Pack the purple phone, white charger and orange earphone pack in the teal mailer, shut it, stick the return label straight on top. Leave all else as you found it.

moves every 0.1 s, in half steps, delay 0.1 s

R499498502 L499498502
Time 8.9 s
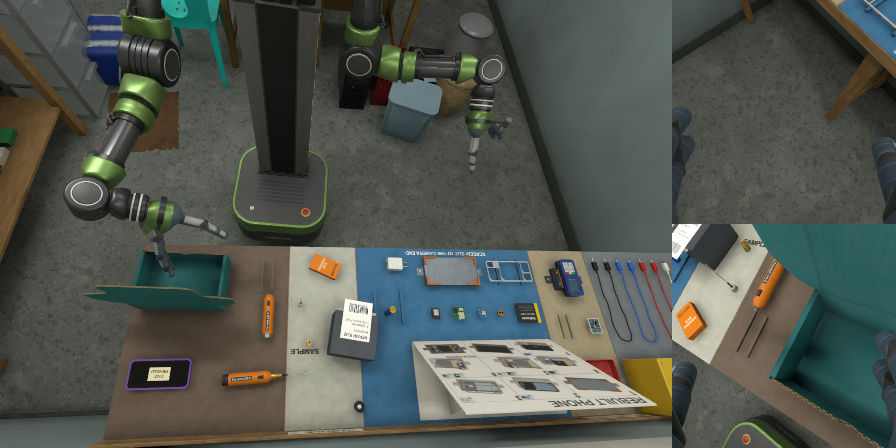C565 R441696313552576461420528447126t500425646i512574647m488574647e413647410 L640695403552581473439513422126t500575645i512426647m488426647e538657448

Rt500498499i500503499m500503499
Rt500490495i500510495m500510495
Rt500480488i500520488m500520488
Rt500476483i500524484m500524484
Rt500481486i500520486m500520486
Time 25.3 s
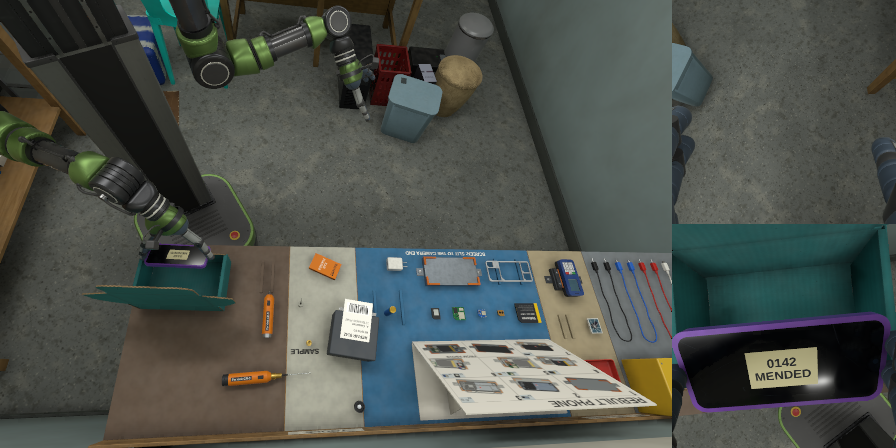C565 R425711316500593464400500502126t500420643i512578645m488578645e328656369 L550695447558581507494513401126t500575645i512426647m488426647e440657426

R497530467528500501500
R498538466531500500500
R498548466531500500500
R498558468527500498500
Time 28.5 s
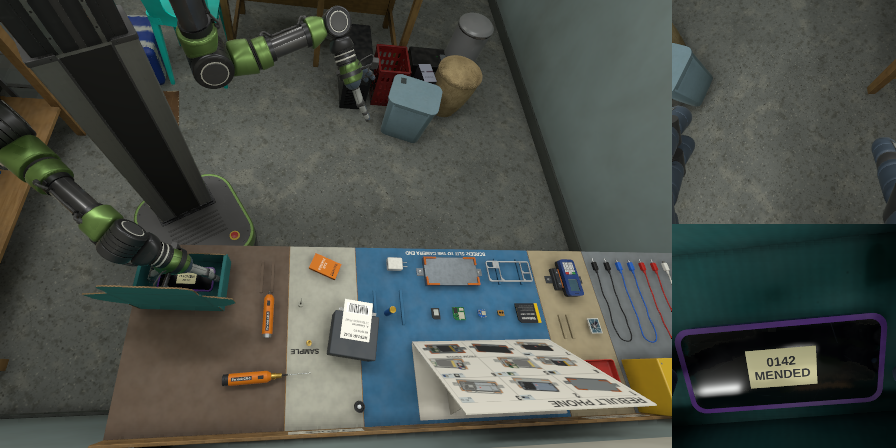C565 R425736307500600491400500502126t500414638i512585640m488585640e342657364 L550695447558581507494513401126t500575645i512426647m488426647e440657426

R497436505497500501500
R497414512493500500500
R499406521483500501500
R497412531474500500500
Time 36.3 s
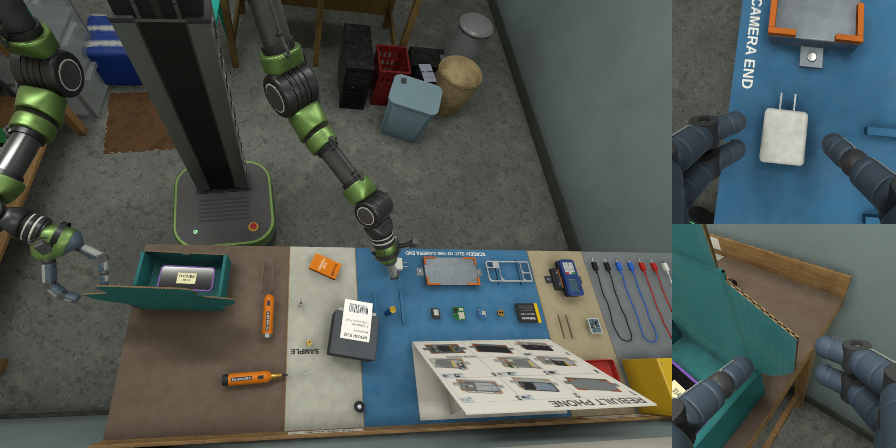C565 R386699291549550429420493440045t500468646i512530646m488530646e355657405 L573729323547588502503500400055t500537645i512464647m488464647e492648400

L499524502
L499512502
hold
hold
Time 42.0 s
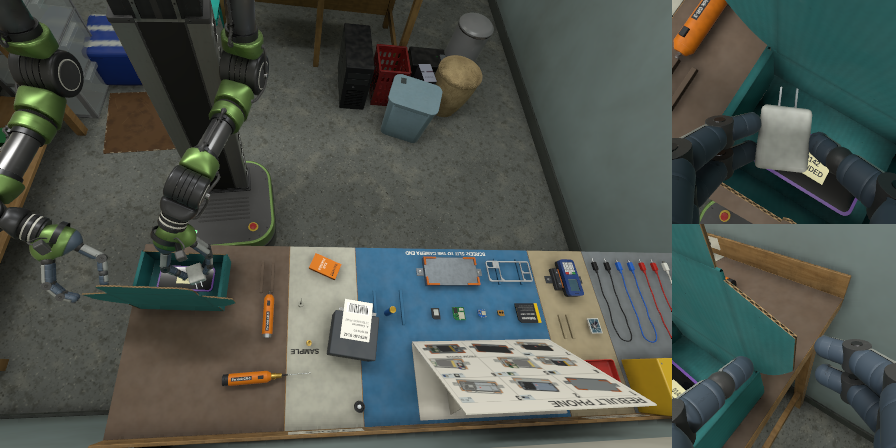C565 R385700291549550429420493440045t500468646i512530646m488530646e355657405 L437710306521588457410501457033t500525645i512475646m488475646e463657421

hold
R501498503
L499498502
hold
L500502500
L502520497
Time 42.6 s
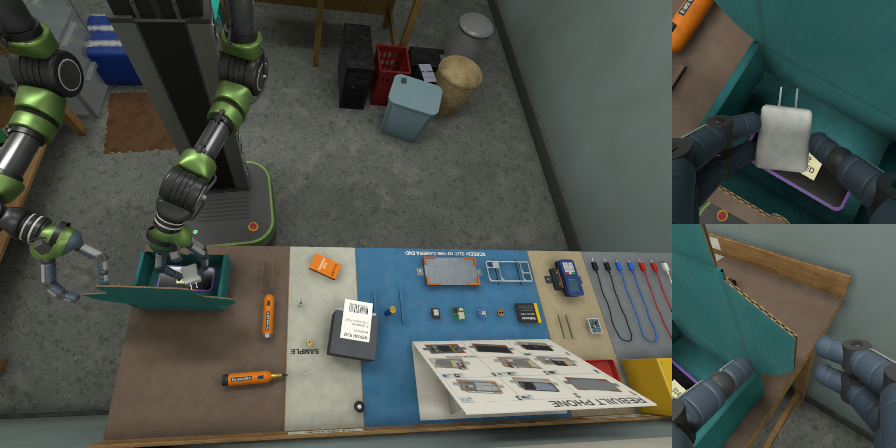C565 R386699291549550429420493440045t500468646i512530646m488530646e355657405 L434711305519588457409500459033t500525645i512475646m488475646e462657420

L504542490
L505560489
L504568490
L501568494
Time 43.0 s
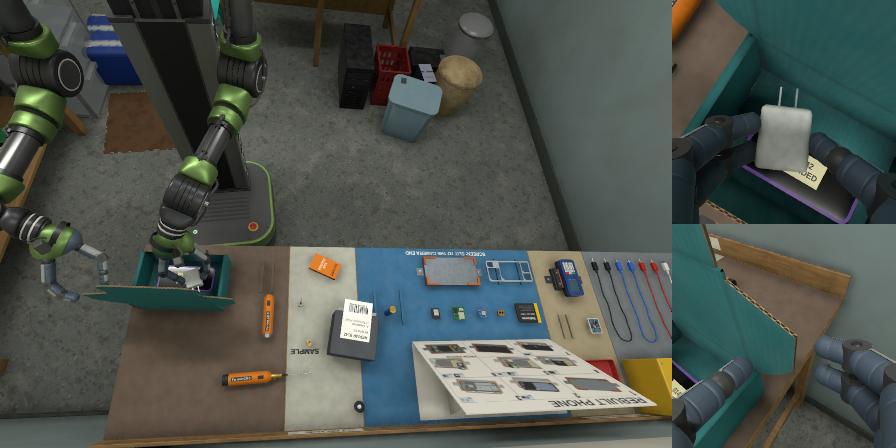C565 R385699291549550429420493440045t500468646i512530646m488530646e355657405 L435718303519588457409500459033t500525645i512475646m488475646e462657418

L501564498
L500556500
L501548503
L501532503
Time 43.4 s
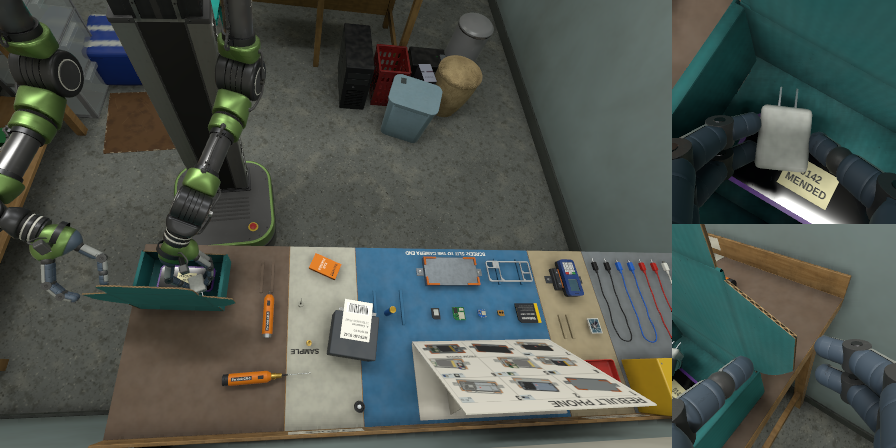C565 R385699291549550429420493440045t500468646i512530646m488530646e355657405 L435728303520588457409500459033t500525645i512475646m488475646e461656415

hold
hold
hold
hold
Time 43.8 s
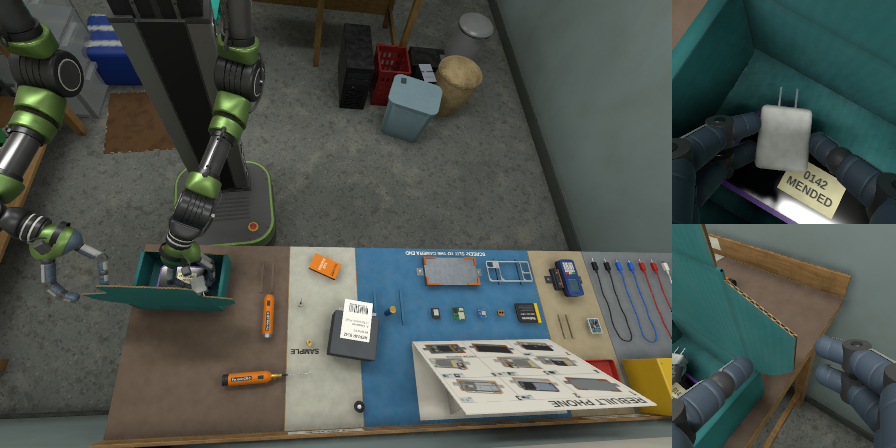C565 R385699291549550429420493440045t500468646i512530646m488530646e355657405 L435731303519588457409500459033t500525645i512475646m488475646e461656414

Lt500494499i500505499m500505499
Lt500498500i500502500m500502500
Lt500501500i500499500m500499500
Lt500502500i500498500m500498500
Lt500503500i500497500m500496500
Lt500504500i500496500m500496500
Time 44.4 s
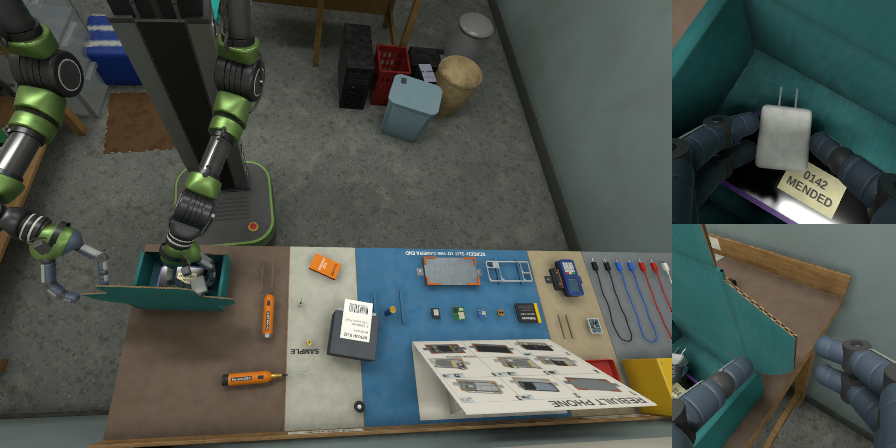C565 R385699291549550429420493440045t500468646i512530646m488530646e355657405 L435731303519588457409500459037t500528645i512473647m488473647e461656414

hold
Li500497500
hold
Lt500501500
L501496503
L501474503
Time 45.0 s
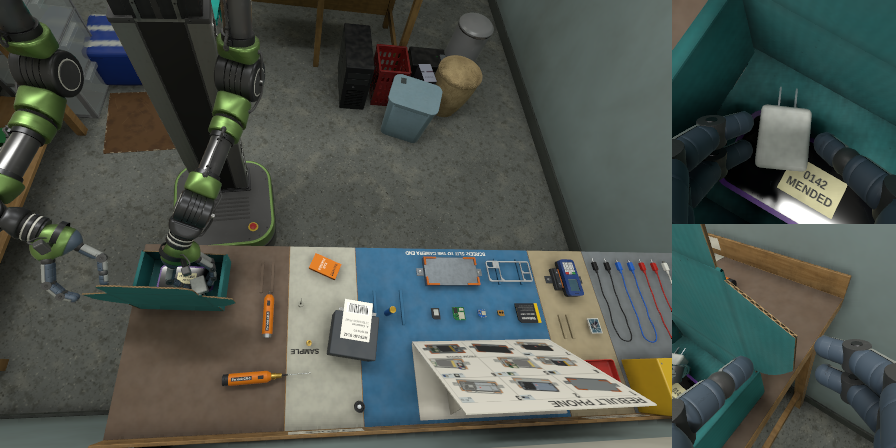C565 R385699291549550429420493440045t500468646i512530646m488530646e355657405 L435731303519588457409500459045t500531645i512469647m488469647e461656414

L501448503
L500422507
L500408512
L501414514
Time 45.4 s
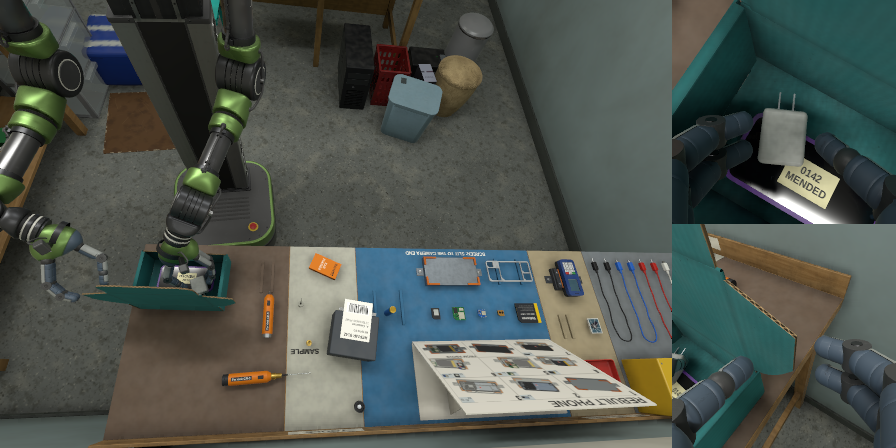C565 R385699291549550429420493440045t500468646i512530646m488530646e355657405 L435725303519588457409500459045t500532645i512469647m488469647e461656416

L502430515
L502456513
hold
hold
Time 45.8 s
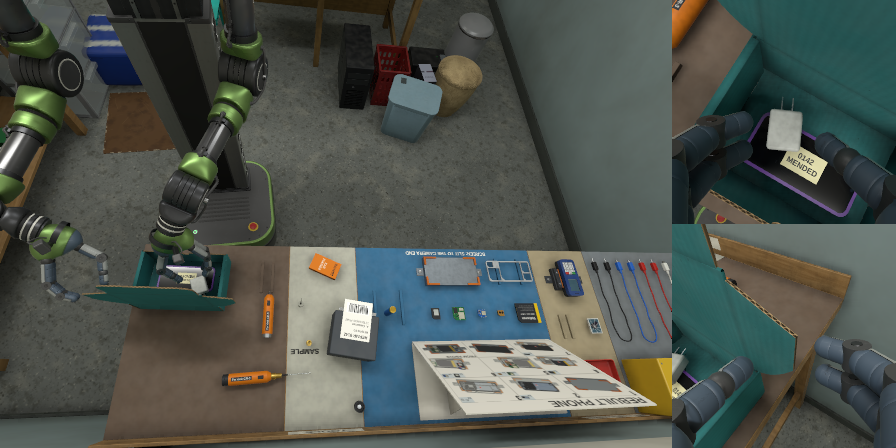C565 R385699291549550429420493440045t500468646i512530646m488530646e355657405 L435713305519588457409500459045t500532645i512469647m488469647e462657420

hold
L501498503
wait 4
L502500501
hold
hold
hold
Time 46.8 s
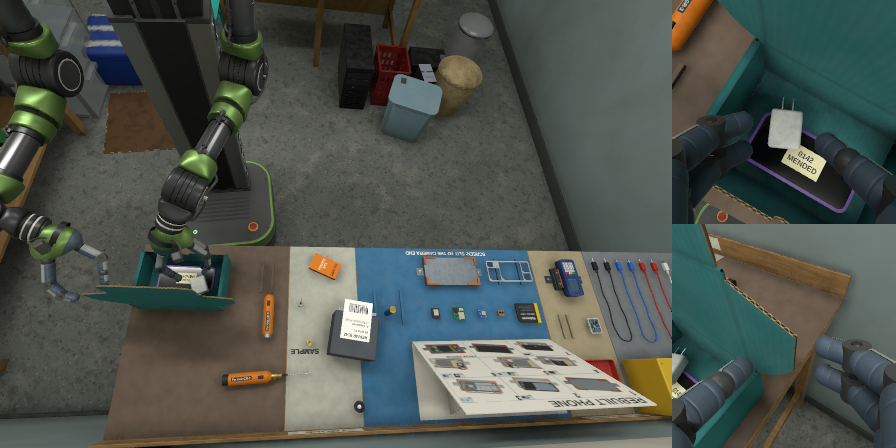C565 R385699291549550429420493440045t500468646i512530646m488530646e355657405 L435712305519588457409500459045t500532645i512469647m488469647e462657420

L526490507500496500500t500508500i500492500m500492500
L552482511497490498500t500511500i500489500m500489500
L587474518490482496500t500510500
L609472525485474493500m500494500
L627472526482466491500
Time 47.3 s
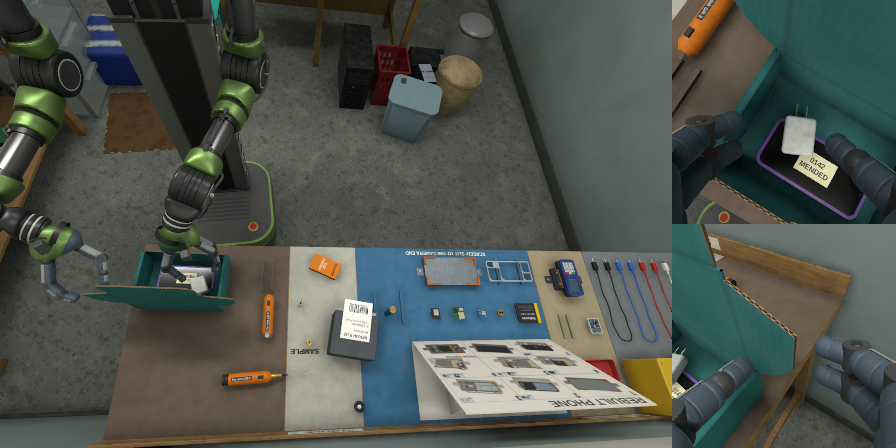C565 R385700291549550429420493440045t500468646i512530646m488530646e355657405 L441710306522587456411500455063t500541645i512461647m488461647e464657423

L636474527482460491500
L640480527486458492500
L642488528491458495500
L643498527498458499500
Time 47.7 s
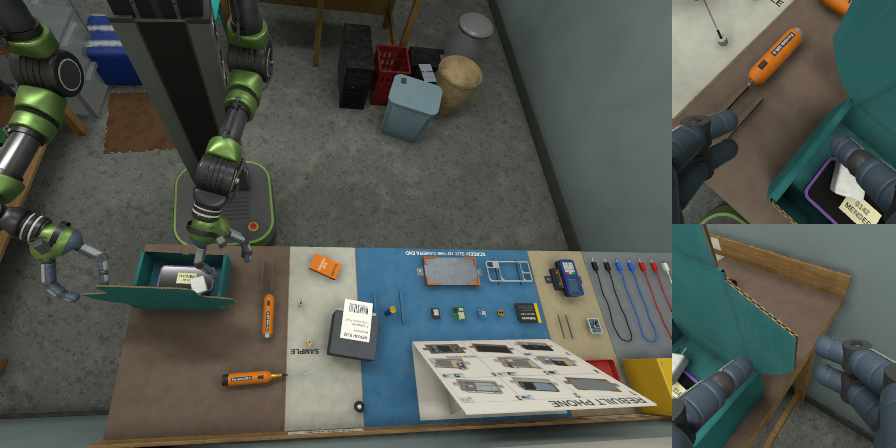C565 R386699291549550429420493440045t500468646i512530646m488530646e355657405 L462706310534582454421498439067t500543645i512459647m488459647e465657432

L644504525504460505500
L644512525510462511500
L644518525516464517500
L644526525519464523500
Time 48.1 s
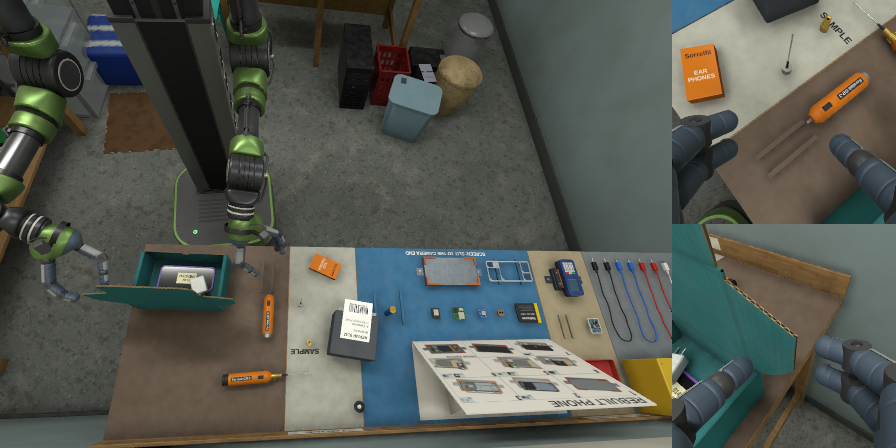C565 R386699291549550429420493440045t500468646i512530646m488530646e355657405 L484707314541583463436498423067t500543645i512459647m488458647e465657434

L641532526521466527500
L635536524518468528500
L625538522516472524500
L601532519511478516500
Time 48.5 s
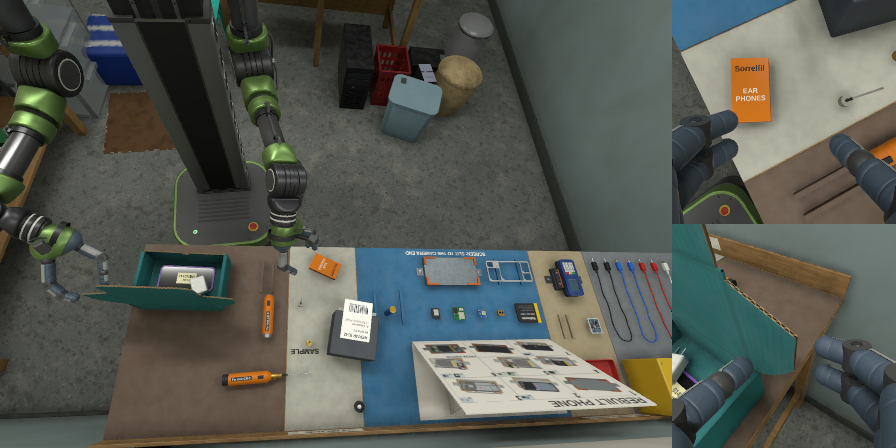C565 R386699291549550429420493440045t500468646i512530646m488530646e355657405 L506712317534592479451499413067t500543645i512459647m488458647e467657426

L575524515507484511500
L545514511
hold
hold
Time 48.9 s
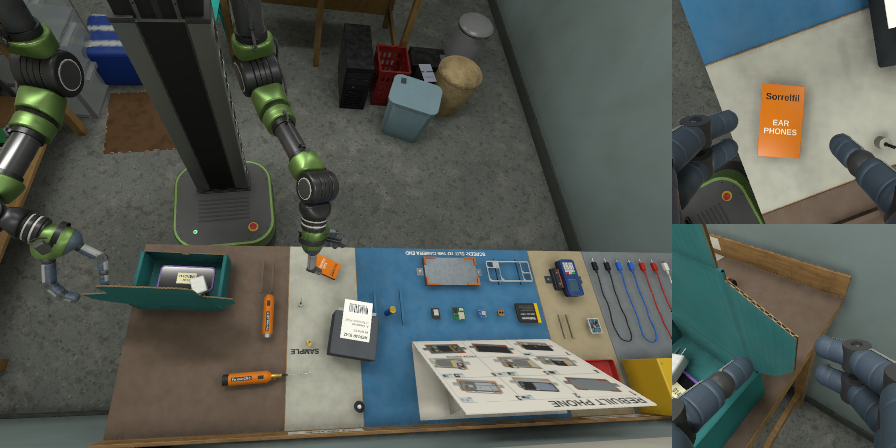C565 R386699291549550429420493440045t500468646i512530646m488530646e355657405 L520717320528595487460500408067t500543645i512459647m488458647e471657420

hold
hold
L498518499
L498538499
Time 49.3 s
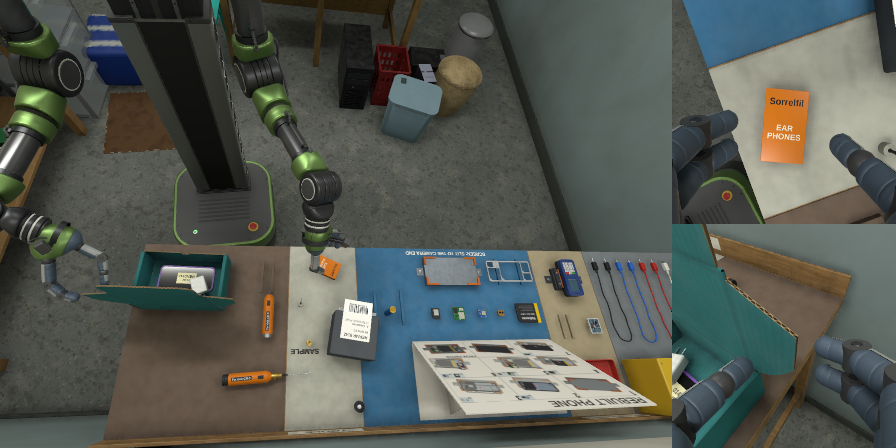C565 R386699291549550429420493440045t500468646i512530646m488530646e355657405 L521717320528595488461500408067t500543645i512459647m488458647e471657419

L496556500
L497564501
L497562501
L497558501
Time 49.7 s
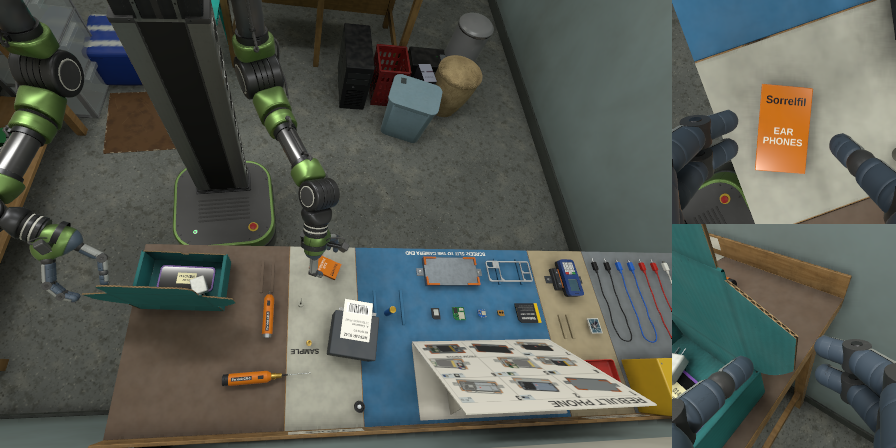C565 R386699291549550429420493440045t500468646i512530646m488530646e355657405 L521725320528595488461500408067t500543645i512459647m488458647e471656418

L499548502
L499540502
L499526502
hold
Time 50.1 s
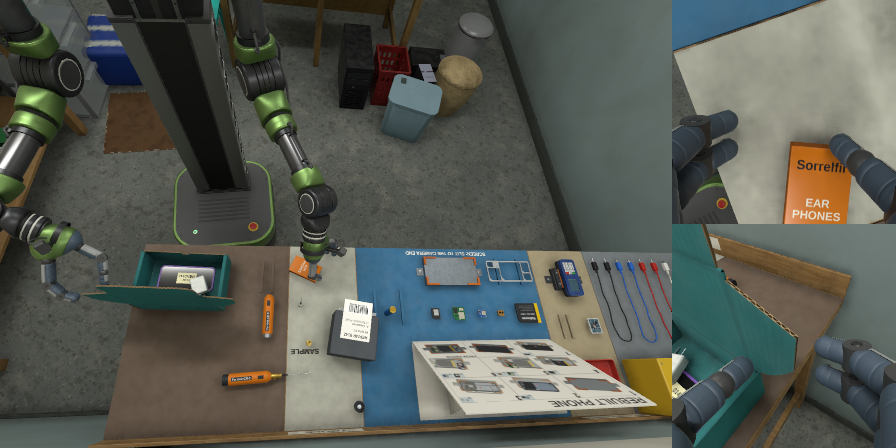C565 R386699291549550429420493440045t500468646i512530646m488530646e355657405 L521733319528595488461500408067t500543645i512459647m488458647e472656416

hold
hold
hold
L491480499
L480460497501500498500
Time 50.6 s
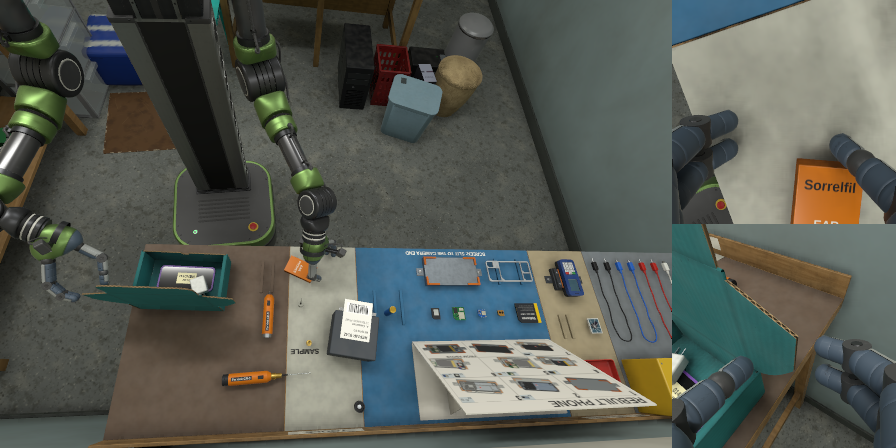C565 R386699291549550429420493440045t500468646i512530646m488530646e355657405 L521734320528595488461500408067t500543645i512459647m488458647e473656416

L456440494501502498500
L437430492500506500500
L424430491500508500500
L424436491500508500500
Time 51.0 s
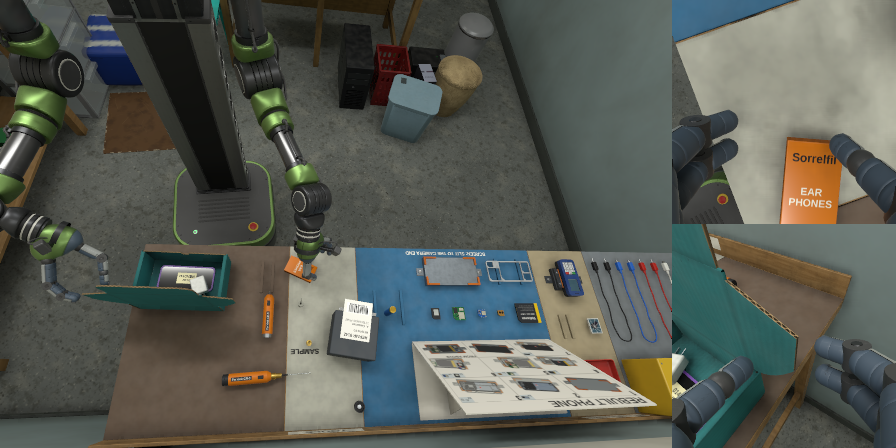C565 R386699291549550429420493440045t500468646i512530646m488530646e355657405 L515727319529595488460500408067t500543645i512459647m488458647e470657418

L434448493
L449460495
L469476497499502502500
hold
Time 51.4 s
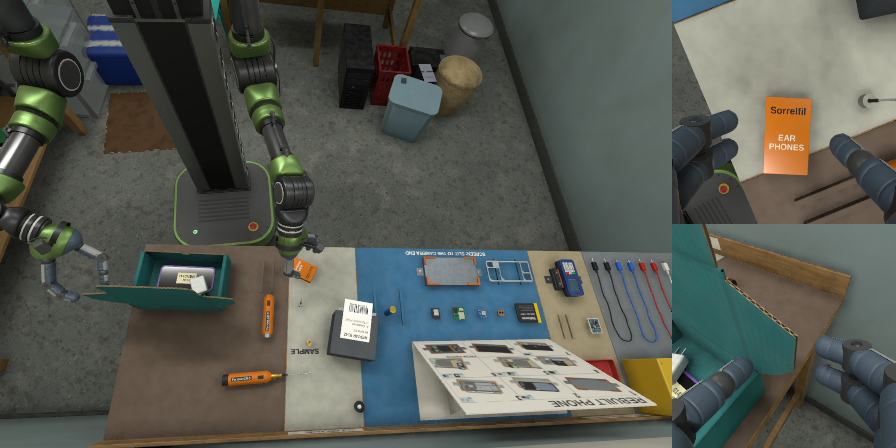C565 R386699291549550429420493440045t500468646i512530646m488530646e355657405 L505719317529595487457500410067t500543645i512459647m488458647e468657422

L494494501
hold
hold
hold
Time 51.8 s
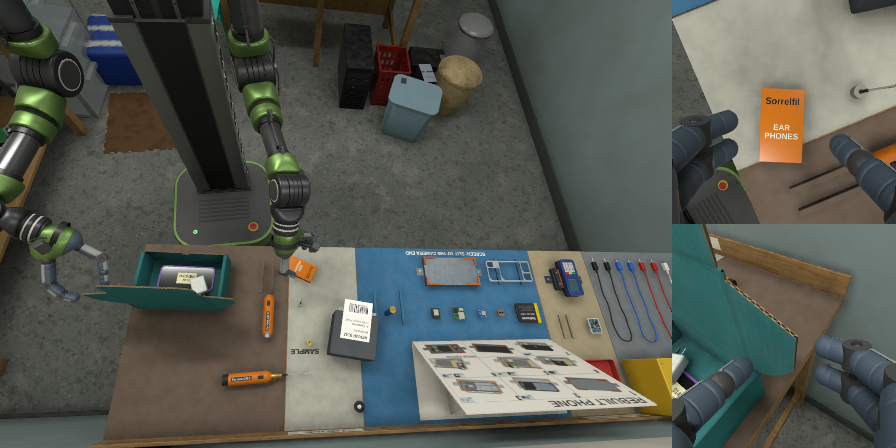C565 R386699291549550429420493440045t500468646i512530646m488530646e355657405 L503717317528595486457500410067t500543645i512459647m488458647e468657422

L499518502500498500500
L499536502500494500500
L499556502500492500500
L501564503500492500500
L501564503
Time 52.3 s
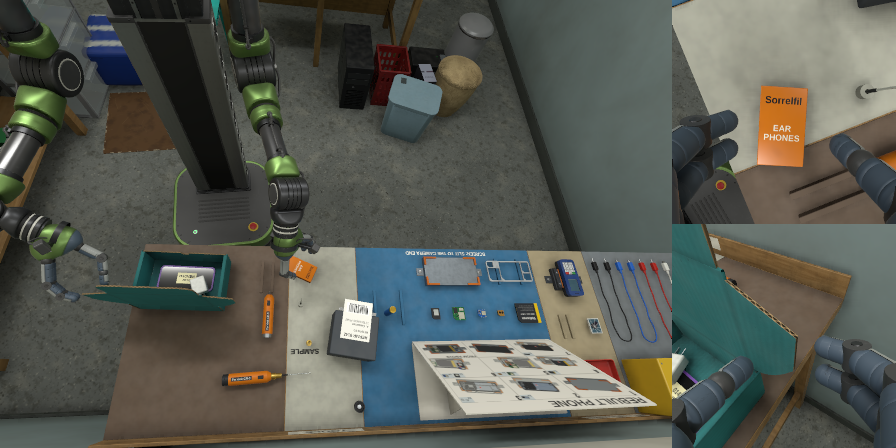C565 R386699291549550429420493440045t500468646i512530646m488530646e355657405 L503721317528595487459500409067t500543645i512459647m488458647e468657422

L501558503
L498548503
L498540503
L499526502
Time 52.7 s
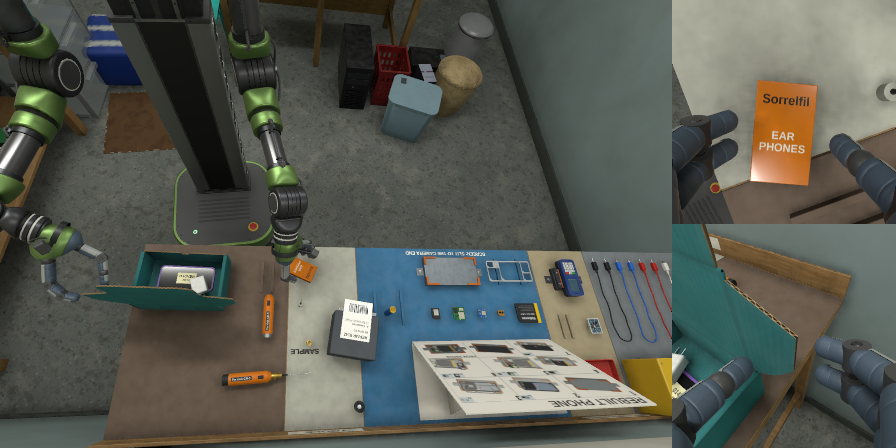C565 R386699291549550429420493440045t500468646i512530646m488530646e355657405 L503731317528595488461500408067t500543645i512459647m488458647e468657420

hold
hold
L501500503
hold
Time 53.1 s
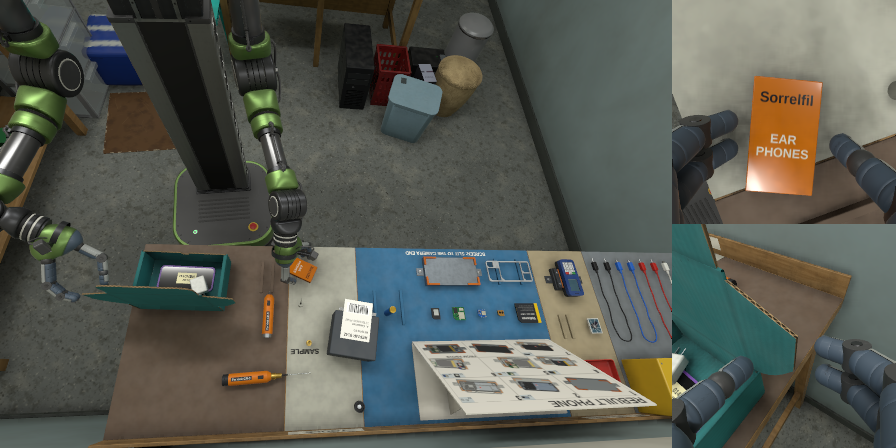C565 R386699291549550429420493440045t500468646i512530646m488530646e355657405 L503734317528595488461500408067t500543645i512459647m488458647e468657419

hold
Lt500495500i500505500m500505500
hold
Lt500495500i500505500m500505500
Lt500495500i500505500m500505500
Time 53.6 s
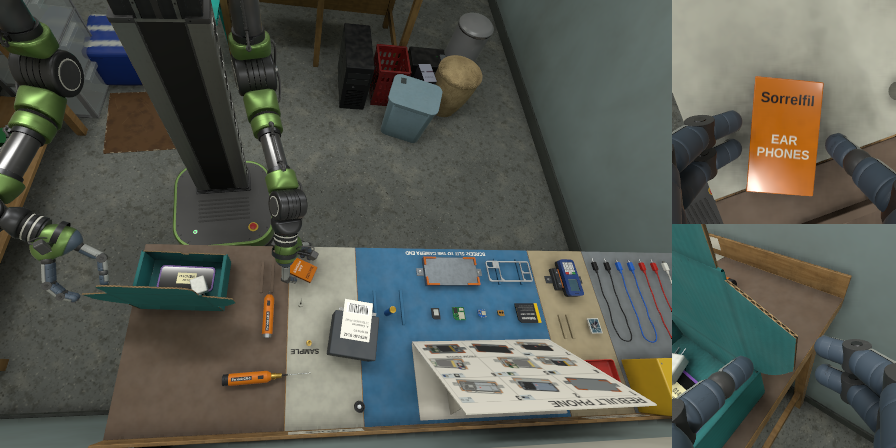C565 R386699291549550429420493440045t500468646i512530646m488530646e355657405 L503734317528595488461500408060t500539645i512462647m488462647e468657419

Lt500495500i500505500m500505500
Lt500495500i500505500m500505500
Lt500495500i500505500m500505500
Lt500495500i500505500m500505500
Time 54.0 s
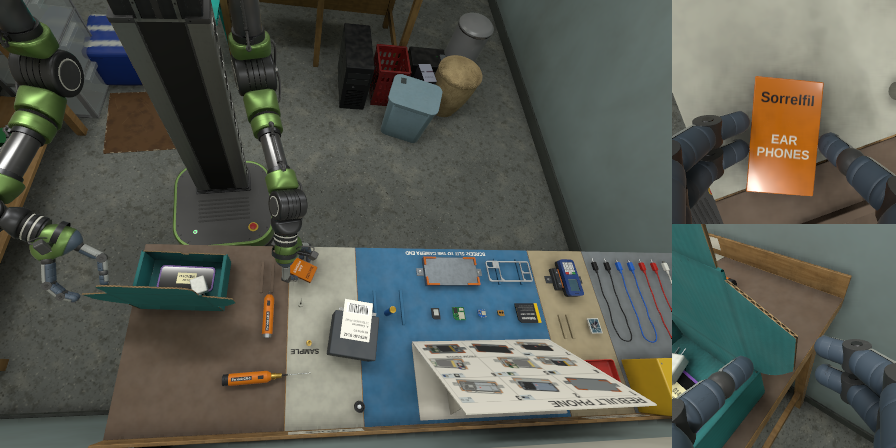C565 R386699291549550429420493440045t500468646i512530646m488530646e355657405 L503734317528595488461500408049t500534646i512467647m488467647e468657419

Lt500499500i500505500m500501500
Lt500498499i500502499m500502499
Lt500494499i500504499m500505499
Lt500491498i500505499m500506499
hold
Li500506499m500507499
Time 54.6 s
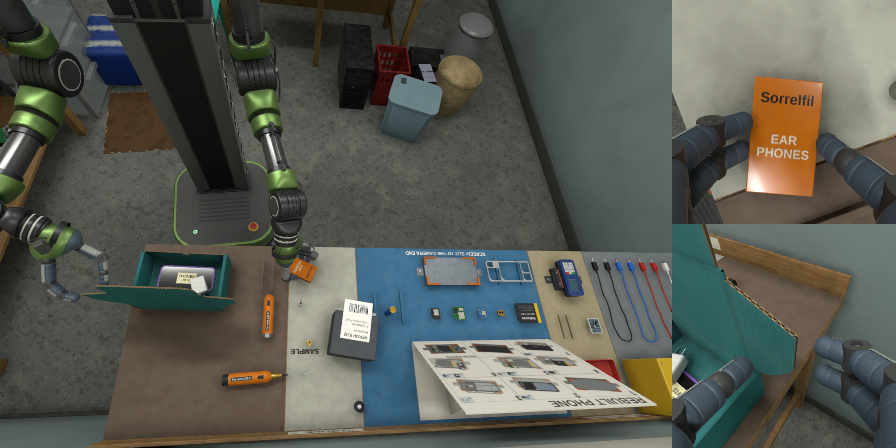C565 R386699291549550429420493440045t500468646i512530646m488530646e355657405 L503734317528595488461500408045t500532645i512469647m488469647e468657419

hold
hold
R495490520 L499478502
R489482540 L494458501
R483472562 L473444498498510496500
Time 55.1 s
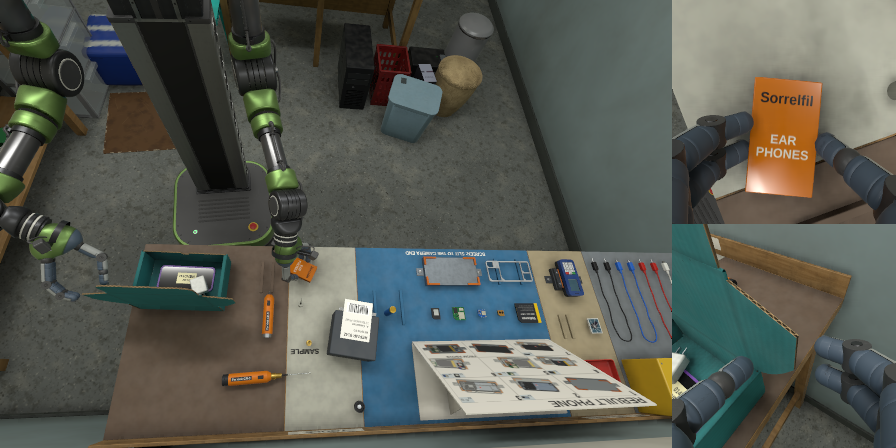C565 R385699292549550429420493440045t500468646i512530646m488530646e355657406 L503733317528595488461500408044t500531645i512470646m488469647e468657419

R480468575 L445442497495520492500t500492498m500509498
R482468571 L416444495494532487500
R486474557 L398444491492540486500
R492484535 L390446489492544486500
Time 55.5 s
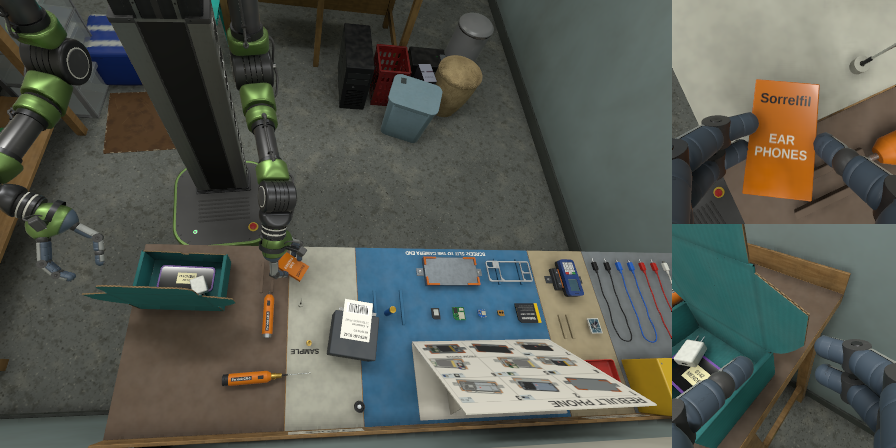C565 R383694303549550429420493440045t500468646i512530646m488530646e356657416 L494724316531593482451500413042t500530645i512473646m488468647e467657424

L391448487491546488500
L396452490490548489500
L402456492489550491500
L410460494491550492500
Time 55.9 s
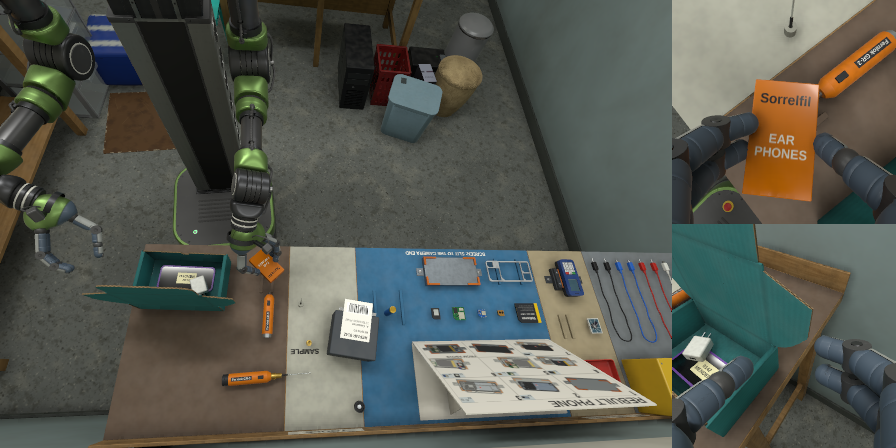C565 R382693306549550429420493440045t500468646i512530646m488530646e357657419 L477716314532590470431500428042t500530645i512473646m488468647e465657429

L414462494491550495500
L420464493493550496500
R499498502 L424468493492550498500
L431472493494550499500
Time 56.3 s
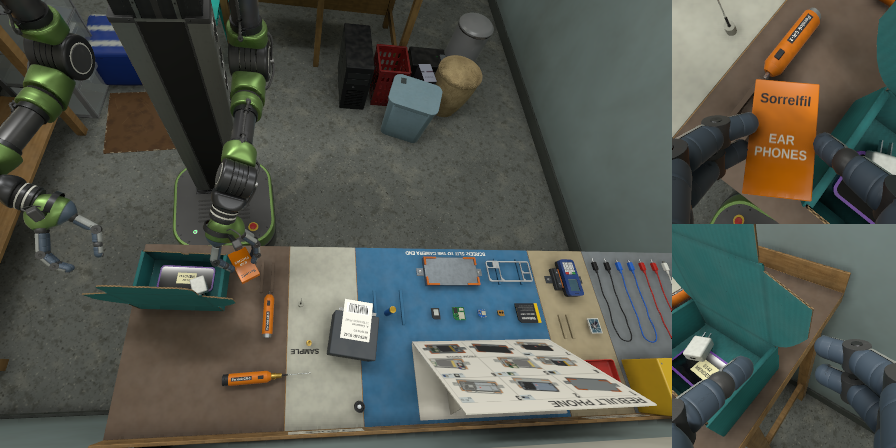C565 R382693306549550429420493440045t500468646i512530646m488530646e357657420 L464711312525587458414500449042t500530645i512473646m488468647e465657431

L436476494496550500500
L440480494497550501500
L442482495500550500500
L447486495502550501500
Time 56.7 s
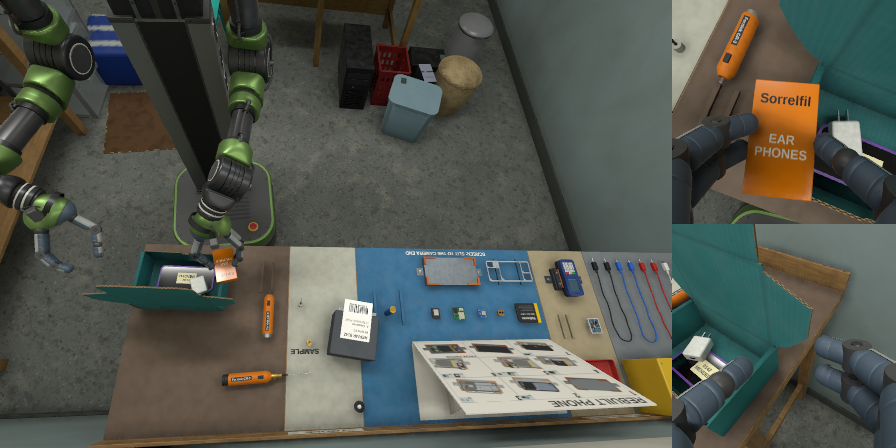C565 R382693306549550429420493440045t500468646i512530646m488530646e357657419 L453707311513586451403500474042t500530645i512473646m488468647e465657430

L449488495502550501500
L451492496504550500500
L452494494507550500500
L452498494510550499500
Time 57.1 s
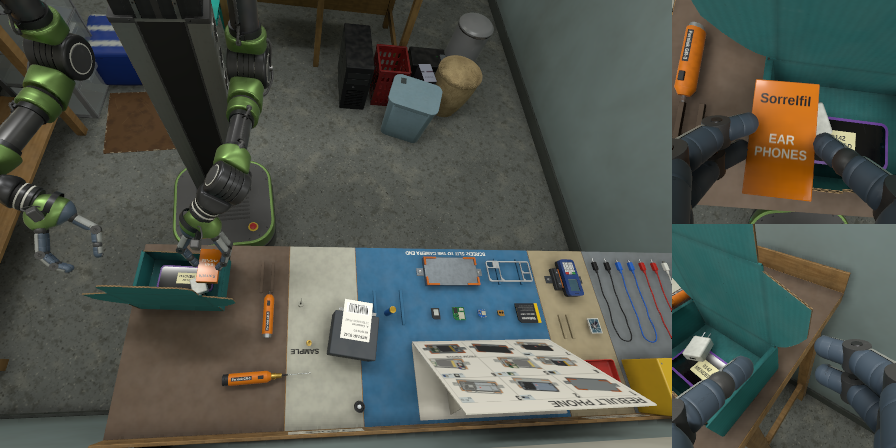C565 R382693306549550429420493440045t500468646i512530646m488530646e357657419 L445706310500587450400500501042t500530645i512473646m488468647e465657425

L452500494512550500500
L450504493513550498500t500493500i500501500m500511498
L446506493517548496500
L439512493518548494500
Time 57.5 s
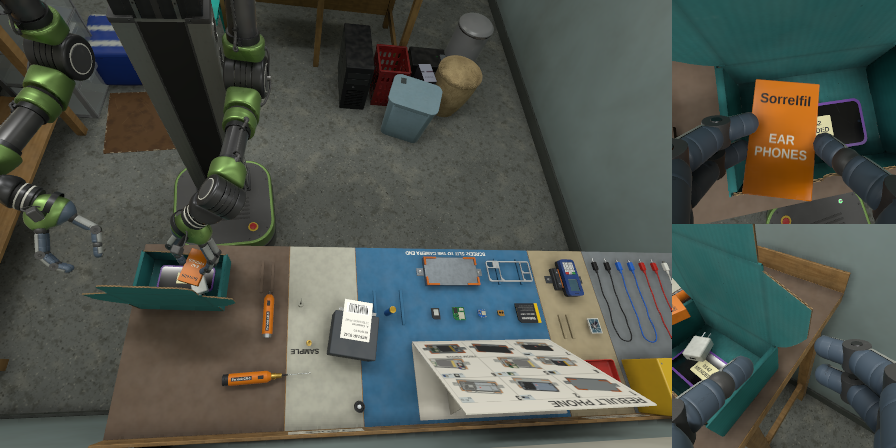C565 R382693306549550429420493440045t500468646i512530646m488530646e357657419 L437706309488590457404500528042t500530645i512473646m488468647e464656416

L431514490519546493500
L422518490517544492500
L417520489514540492500
L423518492510534495500
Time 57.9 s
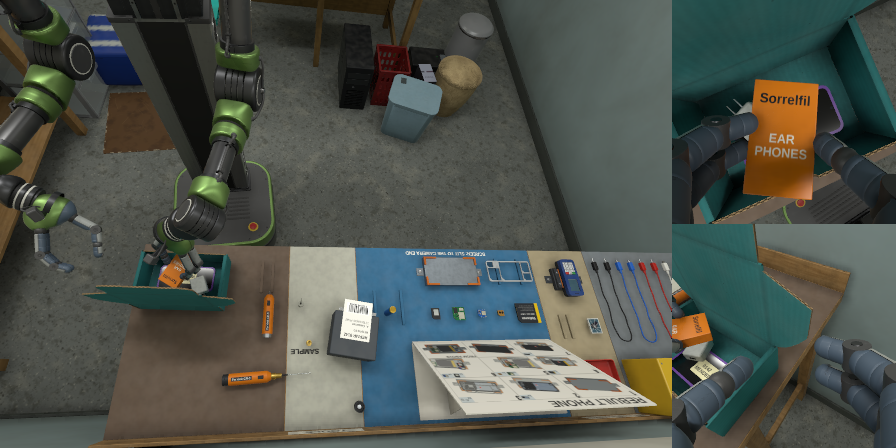C565 R382693306549550429420493440045t500468646i512530646m488530646e357657420 L426709307483594469414501550042t500530646i512473646m488468647e462653403

L435514495507526497500
L459508498504516498500
hold
hold
